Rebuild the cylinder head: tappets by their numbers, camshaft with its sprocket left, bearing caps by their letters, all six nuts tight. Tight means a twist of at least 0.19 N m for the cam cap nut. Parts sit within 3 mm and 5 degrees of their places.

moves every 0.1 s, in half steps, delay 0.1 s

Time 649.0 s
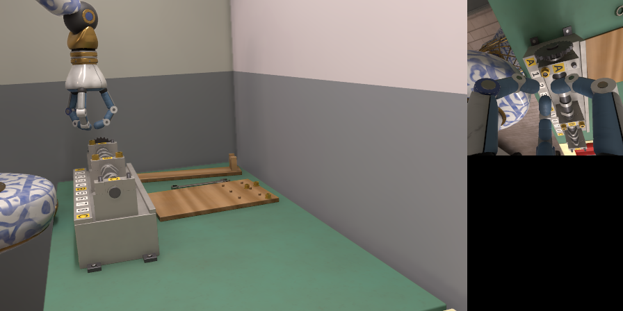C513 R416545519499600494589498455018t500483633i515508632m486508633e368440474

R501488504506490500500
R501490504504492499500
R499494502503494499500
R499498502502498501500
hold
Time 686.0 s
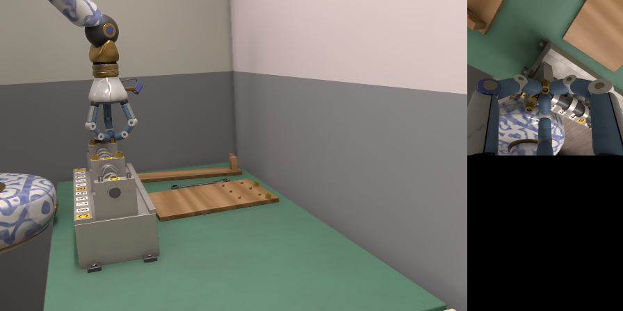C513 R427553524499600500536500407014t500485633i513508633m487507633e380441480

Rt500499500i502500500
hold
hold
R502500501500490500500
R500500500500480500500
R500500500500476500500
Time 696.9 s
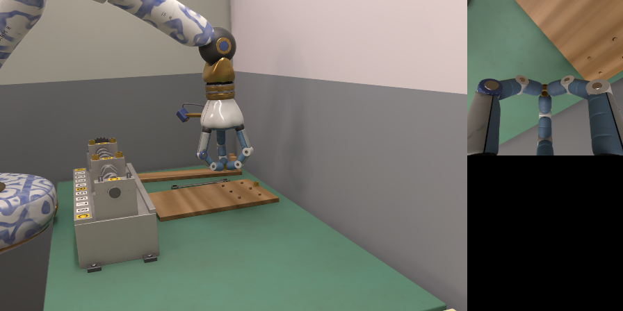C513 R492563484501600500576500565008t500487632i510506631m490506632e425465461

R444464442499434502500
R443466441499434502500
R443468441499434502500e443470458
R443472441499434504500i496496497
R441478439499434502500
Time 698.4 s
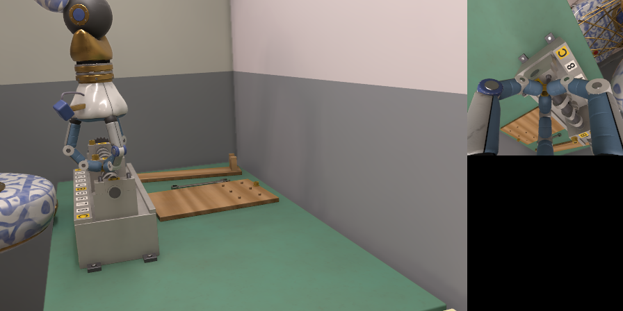C513 R444551439499600500432500573008t500487632i511505631m490506632e378443449

Rt500502499i497499498m503498498
hold
hold
R501502498
R500504500
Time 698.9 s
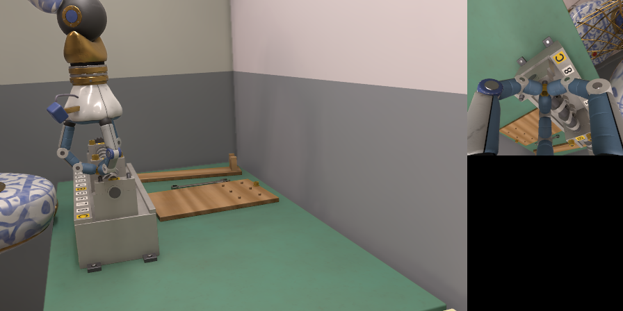C513 R443551438500600500432500573008t500487632i511505632m490506632e377443449

R500506500
R500506500
R500506500
R500504500
R500502500
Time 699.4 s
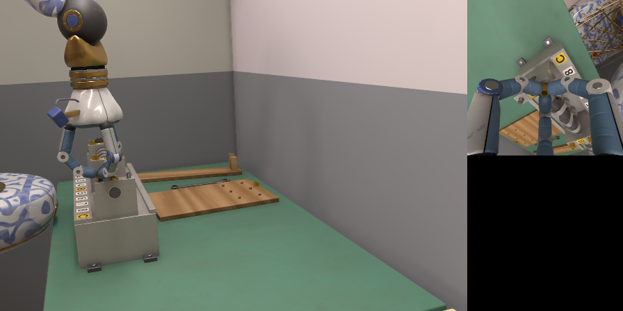C513 R443553438500600500432500573008t500487632i511505632m490506632e378443448

hold
hold
R500500500499516502500
R500500500499536502500
R500500500500566500500
R500500500500592500500t500503498i497498498
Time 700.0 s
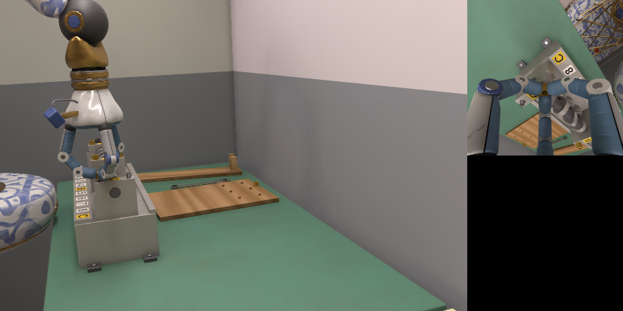C513 R443553438499600500442499581009t500487632i511506632m490506632e379443448

R500500500500604500500i496497498m504497497
R500500500500606500500i495497497m505497496e501498509
R500498500500608500500t500504498
R500498500500606500500
R500498500500606500500
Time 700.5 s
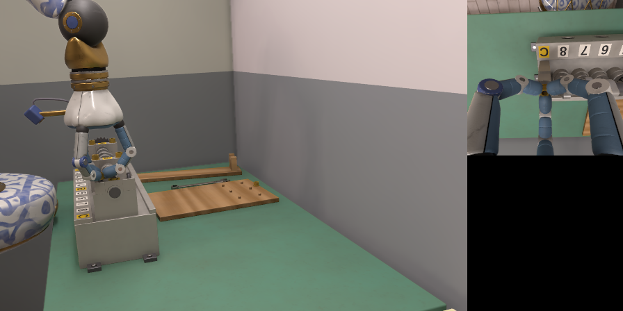C513 R443553438499600500533500594008t500487632i511505632m490506632e380443452

R500498500500608500500
R500498500500608500500
R500498500500606500500
R500498500500606500500
R499498502500606500500
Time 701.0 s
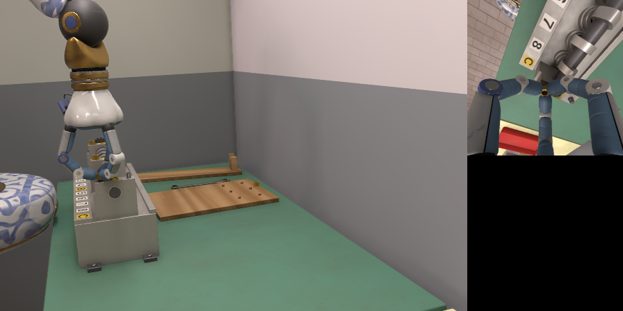C513 R443553438499600500598501521008t500487632i511505632m490506632e381442455

R499498502500608500500
R499498502498608499500
R500498500498608499500e497500501
R500498500500608500500m505495496
R500498500500608500500
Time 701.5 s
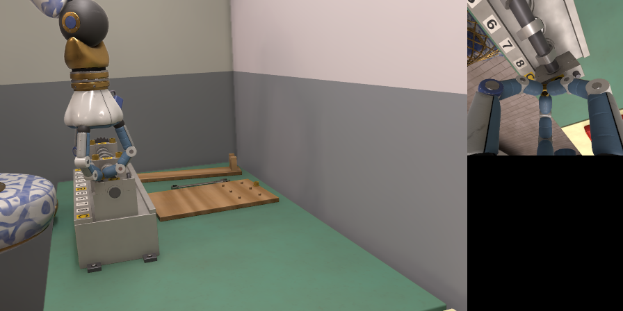C513 R443553438499600500569500428008t500488632i510505632m490507632e381442457

R501498503500606500500
R501498503500606500500
R500498500498608499500
R501498503498606499500
R501498503500606500500
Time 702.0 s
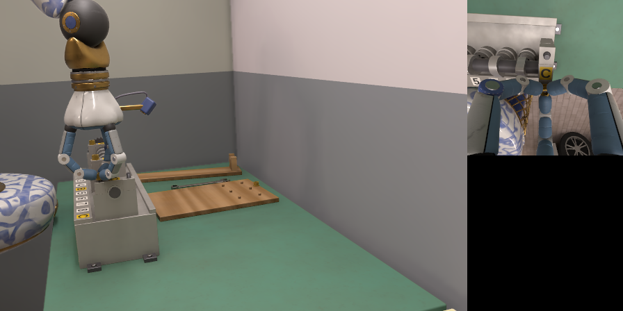C513 R443553437499600500475500403008t500488632i510505632m490506632e382442458

R502498501500608500500
R502498501498608499500
R502498501498606499500
R502498501500600500500t500502498i496498497m504496497
R502498501500568500500t500501499i498499499m501499499
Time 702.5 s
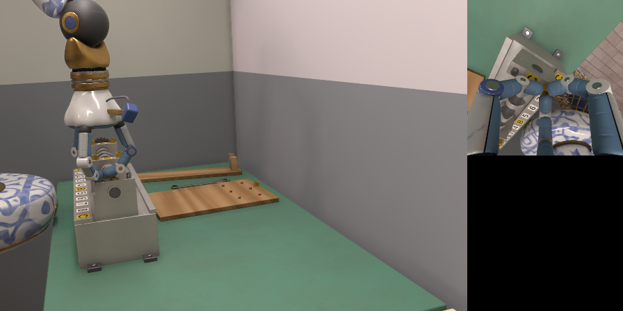C513 R443553438499600500404499471008t500488632i511506632m490506632e383442459

R502498501500528500500t500499500i501500500m499500500
R502498501500496500500t500499500i501500500m499500500
R502500501500470500500t500498500i501501500m498500500e496500492
R500500500500438500500t500497500i501501499m498501500
R500500500500410500500i502501499m498501500
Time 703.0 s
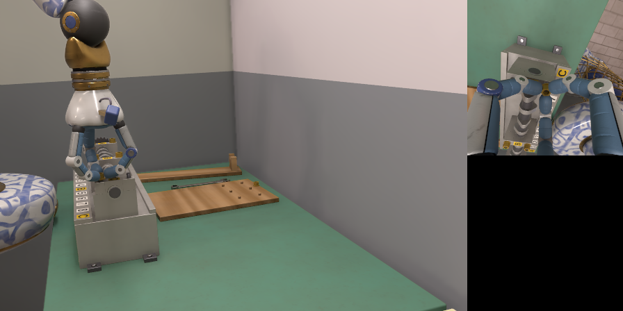C513 R444553438499600500400499491012t500487632i513507633m488507632e383442459

R500500500500400500500
R500500500500398500500i501500500
R500500500500396500500
R500500500500396500500
R500500500500398500500
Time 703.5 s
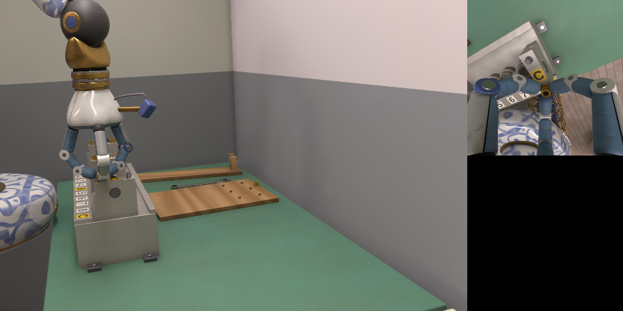C513 R444553438499600500447499415016t500484632i514508632m486508632e382442458

R500498500500398500500t500499500m499500500
R500498500502396501500i500501500
R500500500502396501500e498500489
R500500500500396500500
R498500499500398500500
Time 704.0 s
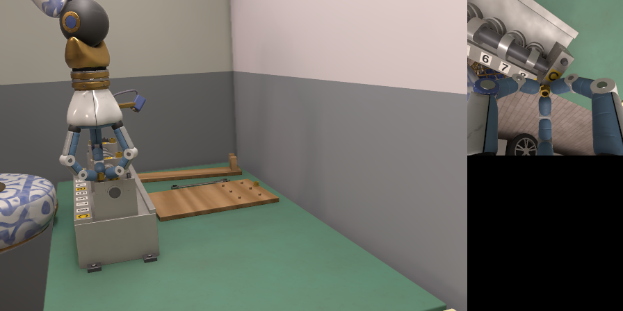C513 R444553438499600500541500409017t500483632i514508632m486508633e382442457

R500500500500396500500
R500500500500396500500
R500498500500398500500
R500498500500398500500e498500489
R500500500500396500500
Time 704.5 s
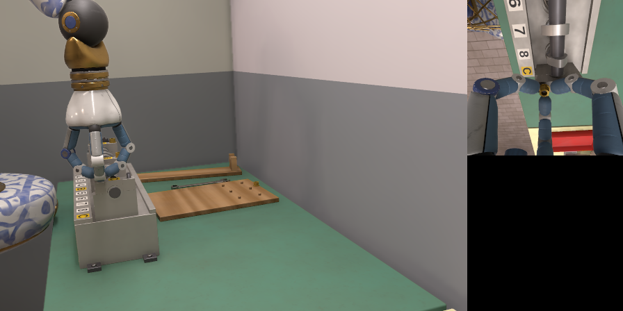C513 R443553438500600500599500483018t500483632i514508632m486508633e381442456

R500500500500396500500
R500500500500396500500
R500500500500398500500
R500500500500398500500
R500500500500398500500e495504483
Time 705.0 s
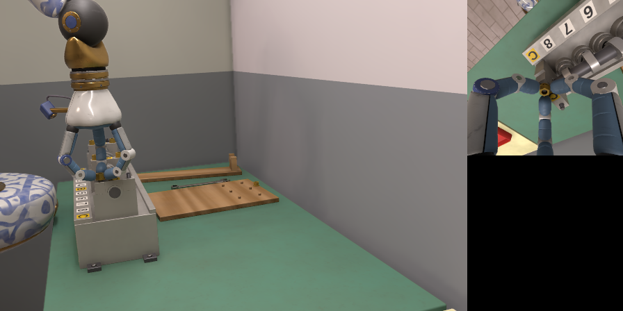C513 R444553438499600500568500573018t500483632i514509632m486508633e381442453

R500500500500398500500
R500498500500398500500
R502498501500396500500
R500500500500402500500t500503500i498499500m502499500
R500500500500426500500t500505500i496498500m504498500
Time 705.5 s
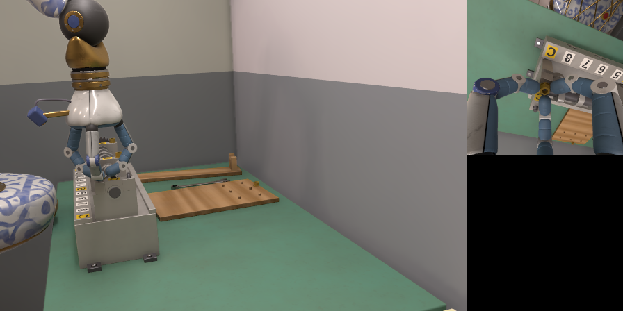C513 R444553438499600501477499597018t500483632i514509632m486508633e379443450

R499500502500454500500m504498500
R500500500500478500500t500504500i496497500m504498500
Rt500499500i501500500m504498500
Rm502499500
Rt500502499i497498498m502499498
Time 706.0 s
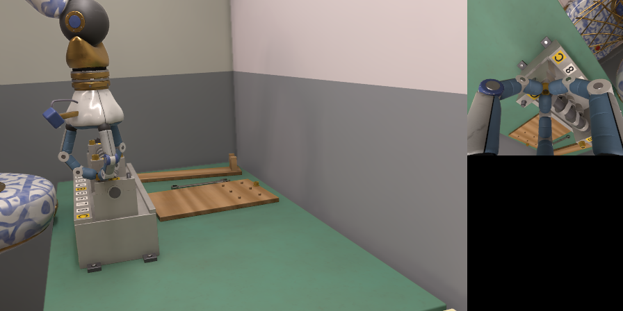C513 R444553438499600500441499581010t500487633i512507633m490506633e379444448

R500500500500504500500t500504498i494496497m504498496
R500500500500516500500
R500500500500532500500
R500500500500562500500
R500500500500590500500i495498497
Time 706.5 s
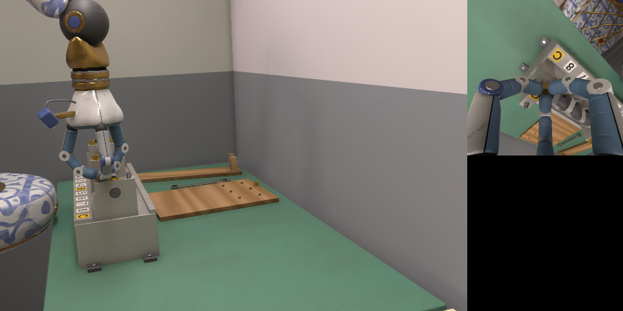C513 R444553438499600500458499591008t500488632i512506633m491506632e379443449

R500500500500602500500t500503498m503497498e502498511
R500500500500606500500i494498496m504497497
R500500500500606500500t500505497i494497496
R500500500500604500500i494497496m505497496
R500498500500604500500
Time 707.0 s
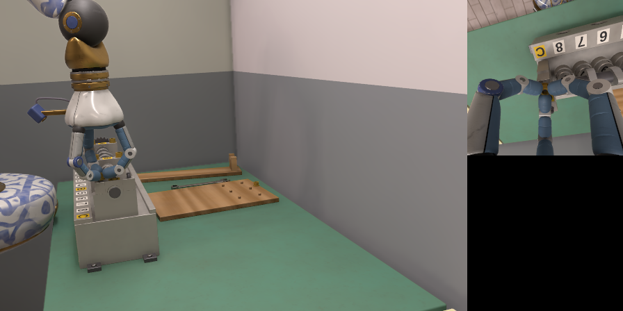C513 R444553438499600501551500586008t500488632i511506632m491505632e380443452

R499498502500604500500m505497497
R499500502500606500500
R499500502499606502500
R501500503499604502500
R501500503500604500500e500500500
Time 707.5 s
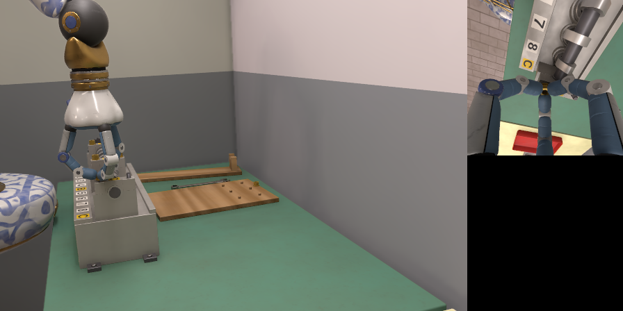C513 R443553437499600500600501504008t500488632i510506632m490505632e381442455

R501498503500604500500
R501500503500604500500
R501500503498604499500
R501498503498606499500
R502500501500604500500
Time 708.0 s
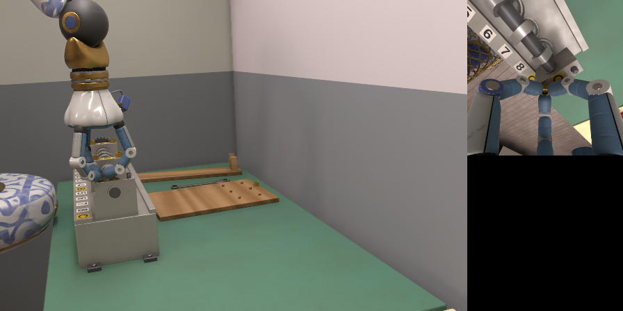C513 R443553438499600500558501418008t500488632i510507632m490505633e382442456

R502500501500604500500
R502500501498606499500
R502500501498606499500
R502498501500604500500
R502498501500604500500
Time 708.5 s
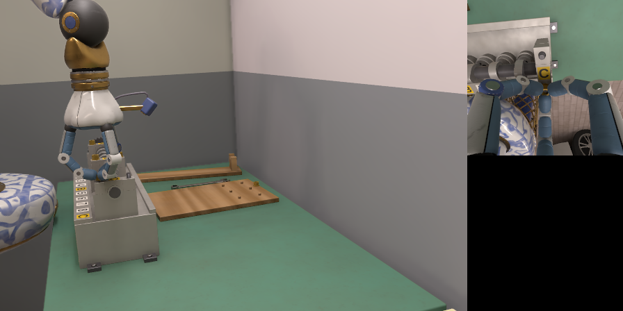C513 R443553438499600500462500407008t500488632i510507632m490506633e382442458

R502500501498604499500i495497497m507496495
R502500501498604499500e499500497
R502500501500604500500
R502500501500598500500t500503498i496497497m505497496
R502500501500566500500t500501499i499499499m502499499
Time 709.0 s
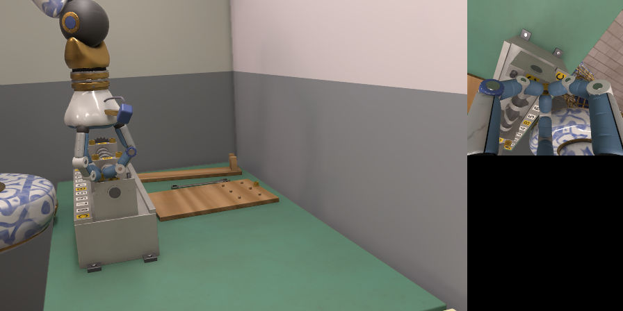C513 R443553438499600500402499480008t500489632i510507632m490506632e383442459

R500500500500530500500t500499500i500501500m499500500
R500500500500496500500t500498500i500501500m498500500
R500500500500470500500t500498500i501501500m498501500
R500500500500438500500t500498500i502501500m498501500
R500500500500410500500t500498500m498501500
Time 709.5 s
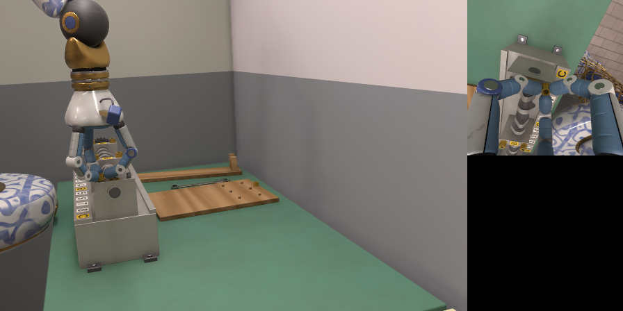C513 R443553438499600500401499485012t500486632i512509633m488507633e383442459

R500500500500398500500t500498500m498501500
R500498500500396500500m498501500
R500498500500396500500t500499500i501500500
R501500498500398500500
R501500498500396500500
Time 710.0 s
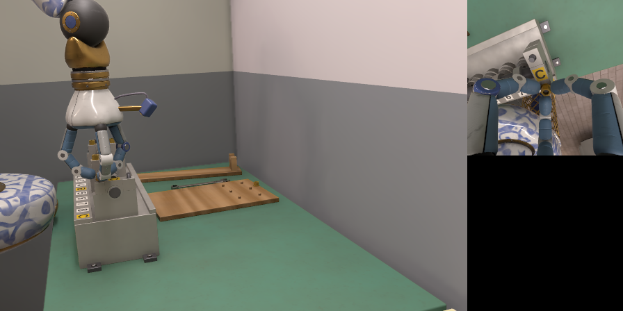C513 R444553438499600500456499410017t500484632i514509633m486508633e382442459

R500500500500396500500i501499500e498500489
R499500502502398501500t500499501
R500500500502398501500
R500500500500398500500
R500498500500396500500
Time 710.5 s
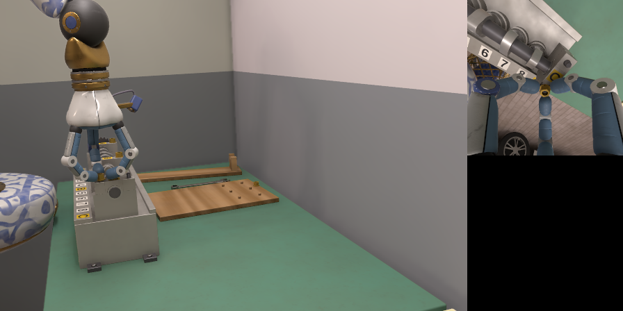C513 R444553438499600500550501413018t500483633i515508633m486509633e382442457

R500498500500396500500
R500500500500398500500
R500500500500396500500
R500500500500396500500
R500500500500398500500
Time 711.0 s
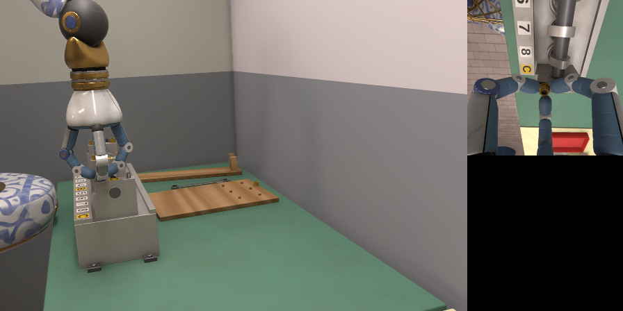C513 R444553438499600500600501494018t500483633i515508633m486509633e381442456

R500500500500396500500e497502486
R500500500500396500500
R501500498500398500500
R500500500500398500500
R500498500500396500500
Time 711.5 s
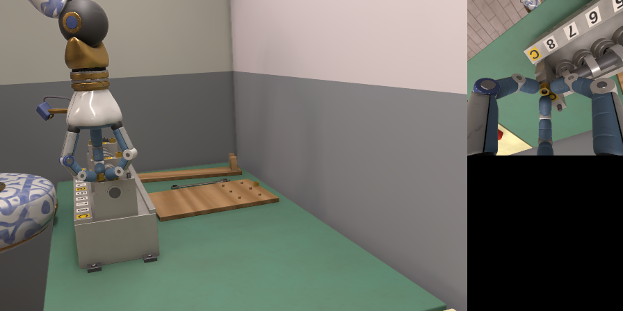C513 R444554438499600500561500580018t500483633i515508633m486509633e381442453

R500498500500398500500
R500500500500398500500e495504483
R500500500500396500500
R500500500500400500500t500503500i497499500m502498500
R500500500500426500500t500505500i495498500m504497500
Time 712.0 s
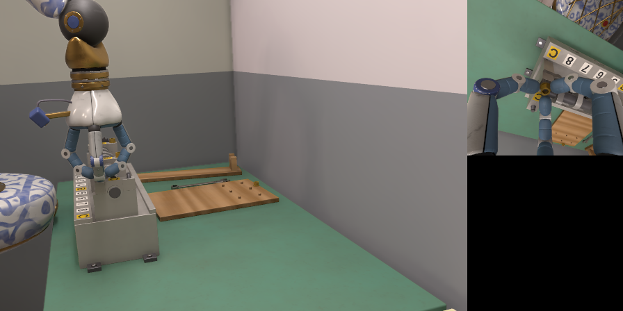C513 R444553438499600500468499595018t500483633i515508633m486509633e379443450

R500500500500456500500t500505500
R500498500500478500500t500505500i498499500m505498500
Rt500500499i500500499m505498500
Rt500501499i498498498m501499499
Rt500503497i494496496m503498496
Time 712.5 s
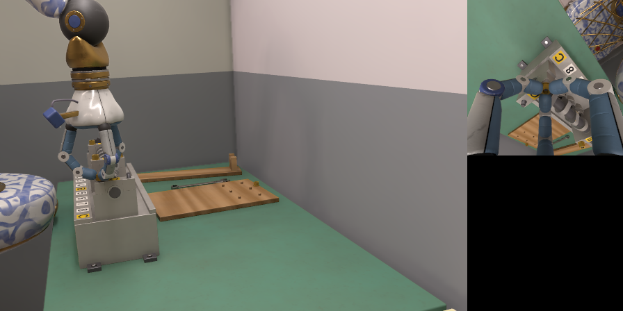C513 R444553438499600500440499580010t500487633i512508633m490506634e379443448

R500500500500504500500t500504497m504498496
R500500500500516500500
R500500500500532500500t500503498
R500500500500564500500
R500500500500592500500
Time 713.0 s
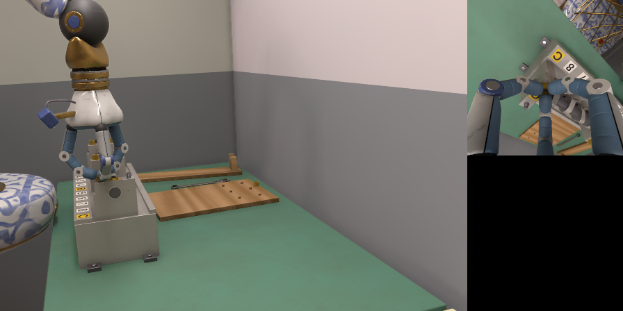C513 R443553438499600500457499590008t500488632i511506633m491506632e379443449

R500500500500602500500
R499500502500604500500t500504498i494497496m504497497
R499500502500604500500i493497496
R500500500500604500500m505496496e503500503
R502500501499606502500t500505497
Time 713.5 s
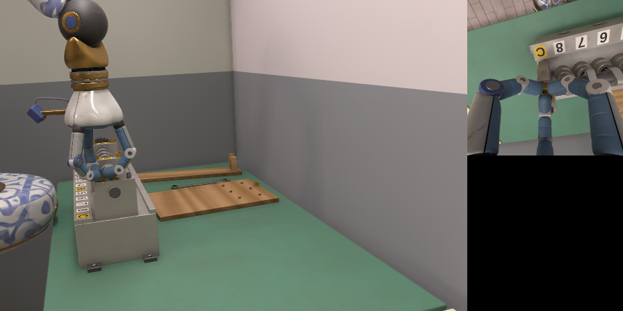C513 R443553438500600500550500586008t500488633i510506632m490505632e380443453

R502500501499606502500
R499500502500606500500
R499500502500604500500
R501500503500604500500
R501500503500604500500
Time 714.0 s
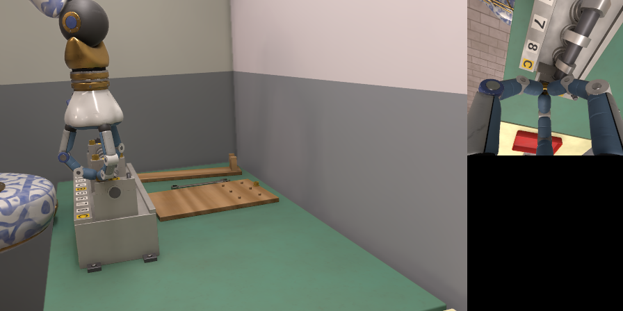C513 R443553438499600500600501504007t500488632i510506632m490505632e381442455

R501500503500606500500
R502500501498606499500
R502500501498604499500
R502500501500604500500
R502500501500606500500e499500497
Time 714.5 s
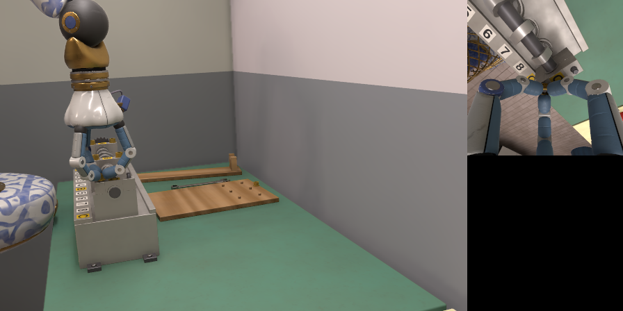C513 R443553438499600500558501418007t500488632i509506632m489505632e382442457

R501498503500606500500
R502498501500604500500
R502500501500604500500
R502500501498604499500
R502500501498604499500
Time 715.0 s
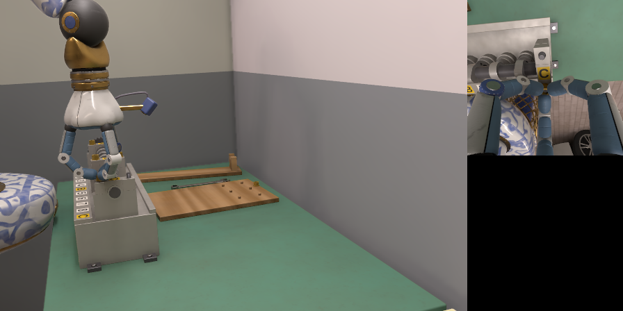C513 R443553438499600501463500407007t500489632i510507632m489505632e382442458

R502500501500606500500i496496496m507496495
R502500501500606500500
R502500501500604500500
R502500501500598500500t500503498i496497497m505497496
R502500501500566500500t500501499i498499499m501499499
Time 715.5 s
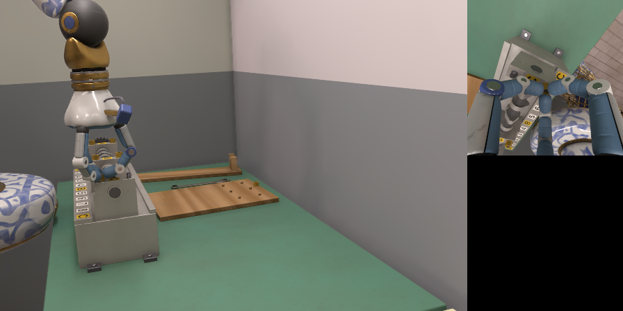C513 R443553438499600501402499481008t500489632i511507633m490506632e383442459

R500498500498528499500t500499500i499500500m499500500
R500498500498496499500t500498500i500501500m498500500
R500500500499468502500t500498500i501501500m498500500
R500500500499434502500t500497500i502501499m497501500
R500500500500406500500t500497500i503501499m497502500e497500490
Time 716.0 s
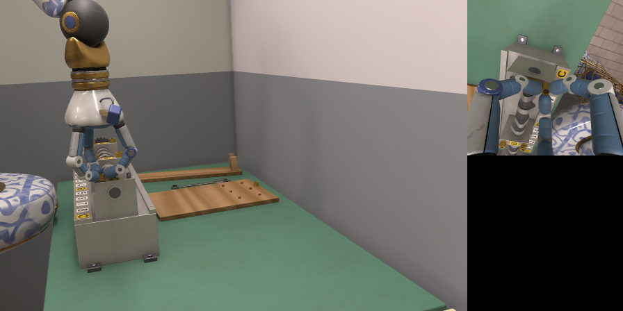C513 R443553438499600500401499484012t500487632i512508633m488506632e383442460

R500500500502396501500
R501500498502394501500i501500500
R502500501500392500500t500499500
R500500500500392500500
R500500500500394500500
